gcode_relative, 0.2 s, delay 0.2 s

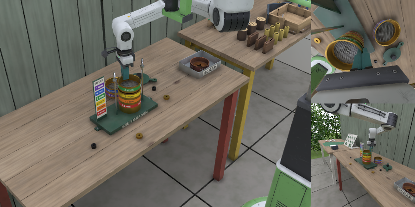R 763 140 166, 0 0 -100, 94 -34 0, 4. Base. Camera -409 1129 1201, 55 -56 -62, -71 -71 1

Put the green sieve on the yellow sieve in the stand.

G91 G1 X-0.1 Y0.2 Z-3.1 A0.1 B0.1 C0.0 S0.4
